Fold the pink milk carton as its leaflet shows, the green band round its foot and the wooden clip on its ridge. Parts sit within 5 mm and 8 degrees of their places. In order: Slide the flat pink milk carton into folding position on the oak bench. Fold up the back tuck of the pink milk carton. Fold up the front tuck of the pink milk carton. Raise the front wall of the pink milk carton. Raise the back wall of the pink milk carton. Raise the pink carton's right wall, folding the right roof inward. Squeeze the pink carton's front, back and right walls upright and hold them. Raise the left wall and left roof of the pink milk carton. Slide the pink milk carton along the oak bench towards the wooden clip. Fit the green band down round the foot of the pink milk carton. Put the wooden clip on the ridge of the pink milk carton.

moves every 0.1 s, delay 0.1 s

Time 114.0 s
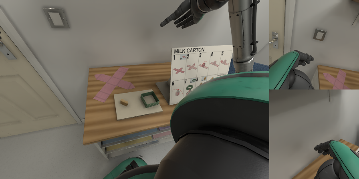C546 R537519369445567550565497576096t515488623i521606624m504606625r487607622l472604602e599554304 L411528312566561544552505415096t515512623i521394624m504394625r487393622l472396602e392562210 E461541

hold
Rt507504501i500503499m500501500
Rt537527501i501509496m500509499r500504499
Rt557557487i503525486m500522495r499513495l497504497
Rt549581466i505530479m500538483r497528485l494509493
Rt509585454i504527478m500534480r496530480l490516486
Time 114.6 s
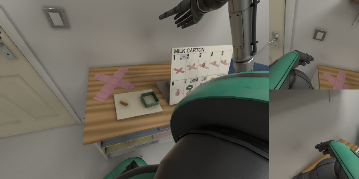C546 R537519369445567550565497576081t566528618i523622616m504624622r487616618l470606602e599554304 L411528312566561544552505415096t515512623i521394624m504394625r487393622l472396602e392562210 E461541

Rt484559465i503515485m501521484l491516485
Ri501505495m501508492r498509492l495507493
Rt488509496i501503497m500501499l498502497
Rt494498506i501494506m500476516r500488510l499498501
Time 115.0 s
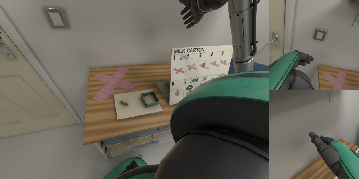C546 R537519369445567550565497576031t561600576i526639602m505652603r483643600l462619590e599554304 L411528312566561544552505415096t515512623i521394624m504394625r487393622l472396602e392562210 E461541

Rt491489513i502483513m500419518r503439521l502475513
Rt484483516i502476517m501394478r506402492l511434504
Rt478482512i502486509m501423442r506416449l516424470
Rt484489505i501489506r503461440l511453450
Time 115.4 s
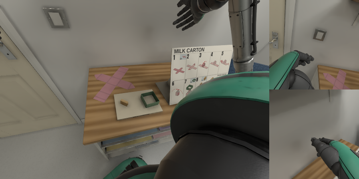C546 R537519369445567550565497576000t546588592i529620617m505551604r489556609l470566603e599554304 L411528312566561544552505415096t515512623i521394624m504394625r487393622l472396602e392562210 E461541

Rt491494502i500492504l506488462
Rt496498500m500500494l502501485
Rt500498501m500501497
Rt500498500i500499500 Lm500502500
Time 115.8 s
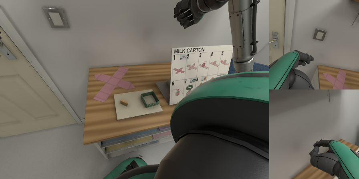C546 R537519369445567550565497576000t532580595i529611622m505540565r490538559l478537556e599554304 L411528312566561544552505415096t515512623i521394624m504394625r487393622l472396602e392562210 E461541

Rm500500499 Li498500500m500519499r500511501l500502501
Li496500500m500544485r500542494l502524507
Li495500500m502554462r502563467l506554496
Lm502539457r503549448l507560468
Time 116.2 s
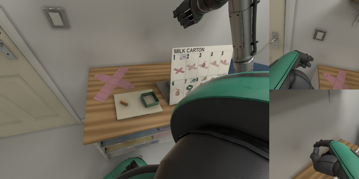C546 R537519369445567550565497576000t532578595i529610621m505540564r490538559l478537555e599554304 L411528312566561544552505415085t515512623i518395624m504430616r487425619l473412608e392562210 E461541

Li498500500m502516470l505537455
Ll501510466
Lm500501494
Lm500500496r500500498l500498495
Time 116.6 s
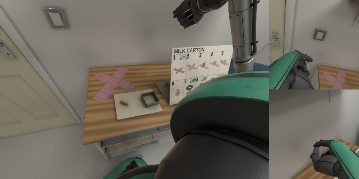C546 R537519369445567550565497576000t532578595i529610621m505540564r490538559l478537555e599554304 L411528312566561544552505415072t515512623i515395624m506456578r490460571l479462564e392562210 E461541

Lr500499496l501499497 B500502496
B502506486
Lr500500498l500500499 B504513471
Lr500500499 B506519456
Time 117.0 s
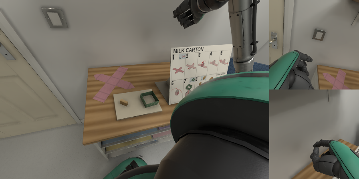C546 R537519369445567550565497576000t532578595i529610621m505540564r490538559l478537555e599554302 L411527312566561544552505415072t515512623i515394624m506456575r490460567l479461560e390562211 E461541

B508525444
B509529435
B510532429
B511533425
